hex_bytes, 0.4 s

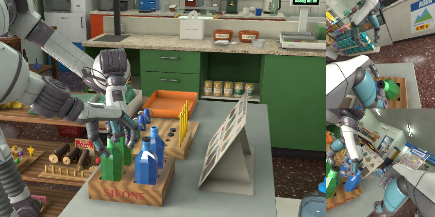R -128 488 1119, 29 95 12, 87 -32 37, 49, tips 22 23 153, 30 93 154, 6 93 154. L -163 538 1312, -10 98 16, -35 -18 92, 22, tips 24 -28 134, 25 -86 135, 9 -55 86. Camera 743, 0 32 95, 100 -1 0

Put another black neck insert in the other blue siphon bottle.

8008008008008008009528008008008008008008008008007F284971F800800800D2F8007F280480080080080080783E
